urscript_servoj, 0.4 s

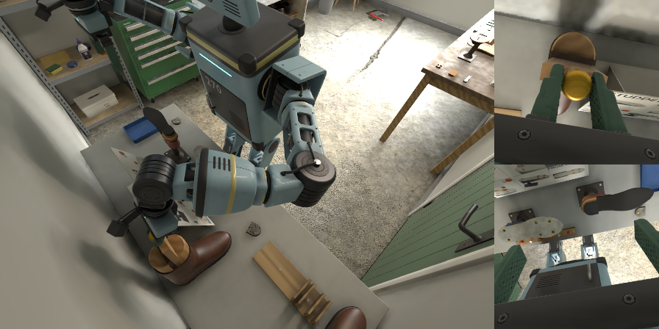R joints 131 26 -78 88 -60 115 -108, 381 -122 597, 0 0 -100, 0 -100 0, 110. L joints 110 52 -87 91 -94 86 37, 553 318 403, 33 -2 -94, -5 -100 1, 27. Torso joints 510. Base. Camera 516 606 981, -39 -42 -82, -74 67 1
servoj([2.2875, 0.4559, -1.3568, 1.5367, -1.0430, 2.0057, -1.8866]) # right
rq_move(0) # right
servoj([1.9160, 0.9019, -1.5156, 1.5866, -1.6462, 1.4926, 0.6399]) # left
rq_move(193) # left
set_torso([0.510])
set_base([0.000, 0.000, 0.0000])

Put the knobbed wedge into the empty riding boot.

servoj([2.2901, 0.4562, -1.3558, 1.5369, -1.0424, 2.0070, -1.8856]) # right
servoj([1.7729, 0.9293, -1.5567, 1.6441, -1.7489, 1.3543, 0.6844]) # left
rq_move(255) # left
